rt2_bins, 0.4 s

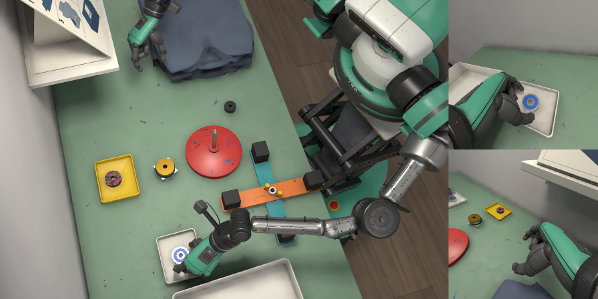R 557 -393 155, 0 42 -91, 100 0 0, 40, tips 15 9 124, 15 84 125, 6 44 74, -10 40 66, -21 39 59. L 752 119 41, 18 -38 -91, -90 -43 0, 38, tips 15 -10 125, 15 -83 126, 6 -43 74, -10 -40 66, -21 -39 59. Camera 879 400 1369, -26 -33 -91, -84 54 5

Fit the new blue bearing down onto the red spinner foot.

0 128 128 128 128 128 128 149 128 128 128 128 128 128 128 128 128 128 128 128 128 128 128 131 123 112 128 128 128 177 128 122 128 128 135 128 128 128 128 128 128 128 128 128 128
